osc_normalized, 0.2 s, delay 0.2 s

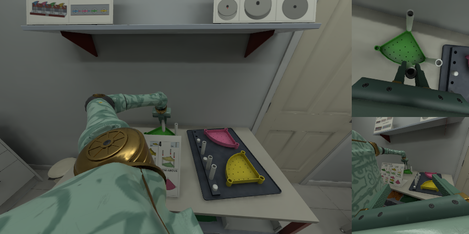R 343 -162 382, 1 100 -7, 99 0 17, 110. L 271 725 184, 15 31 -94, 89 -46 -1, 22. Base. Head 66 32. Camera 75 82 638, 35 77 -53, 91 -41 0

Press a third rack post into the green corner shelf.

[0.000, 0.000, 0.000, 0.000, 0.000, 0.000, -1.00, -0.219, 0.188, -0.045, -0.006, 0.004, 0.133, 0.78, 0.000, 0.000, 0.000, 0.000, 0.000]
